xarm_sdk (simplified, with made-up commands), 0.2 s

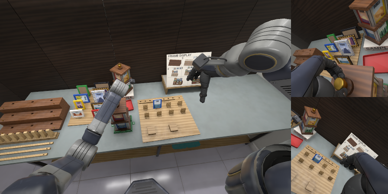R 400 -241 568, 0 0 -100, 100 0 0, 96, tips 15 -12 123, 21 106 124, 4 106 125, -13 107 122, -28 104 102. L 588 122 303, 0 -1 -100, -76 -65 0, 21, tips 16 -32 123, 24 -67 124, 7 -69 125, -10 -42 57, -22 -41 52. Base. Head -7 48. Camera 112 -13 870, 66 -8 -75, -12 -99 0
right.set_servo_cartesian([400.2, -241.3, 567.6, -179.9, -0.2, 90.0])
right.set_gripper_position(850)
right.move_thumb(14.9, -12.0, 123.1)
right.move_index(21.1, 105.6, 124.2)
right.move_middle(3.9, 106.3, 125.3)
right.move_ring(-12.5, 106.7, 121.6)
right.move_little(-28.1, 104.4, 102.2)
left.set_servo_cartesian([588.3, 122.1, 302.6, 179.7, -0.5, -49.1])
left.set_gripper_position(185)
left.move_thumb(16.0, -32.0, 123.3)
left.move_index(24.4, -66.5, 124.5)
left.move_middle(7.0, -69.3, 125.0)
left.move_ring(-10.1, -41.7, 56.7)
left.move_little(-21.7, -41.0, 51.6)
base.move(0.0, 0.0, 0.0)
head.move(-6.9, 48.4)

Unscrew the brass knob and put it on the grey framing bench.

right.set_servo_cartesian([399.8, -240.3, 567.7, -179.9, -0.2, 90.0])
left.set_servo_cartesian([588.3, 124.5, 301.7, 180.0, -0.2, -22.1])
left.set_gripper_position(51)
left.move_thumb(18.0, -62.0, 110.3)
left.move_index(21.7, -52.1, 119.9)
left.move_middle(5.1, -51.6, 118.1)
left.move_ring(-10.1, -42.2, 56.2)
left.move_little(-21.4, -41.4, 51.1)
base.move(-0.2, 0.0, 0.0)
